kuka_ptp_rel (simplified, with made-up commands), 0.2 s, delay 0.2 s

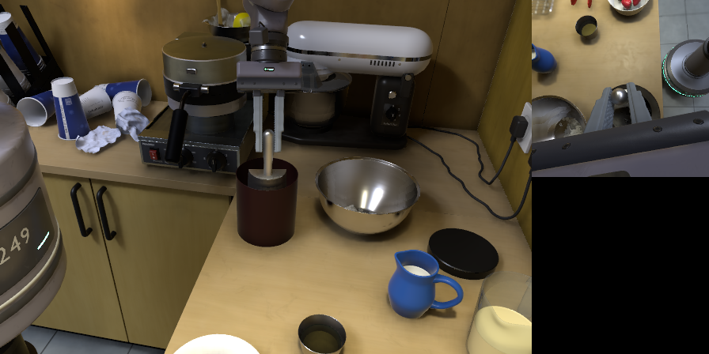R joints -47 59 73 -50 82 115, 449 294 1011, 11 -49 -86, -98 -22 0, 21. Torso joints 271. Camera 585 -388 1392, -17 82 -54, 98 21 1

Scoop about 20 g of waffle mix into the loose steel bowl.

PTP_REL {A1 2.60, A2 -3.62, A3 6.38, A4 6.81, A5 -9.47, A6 3.71}
GRIP(12.7)
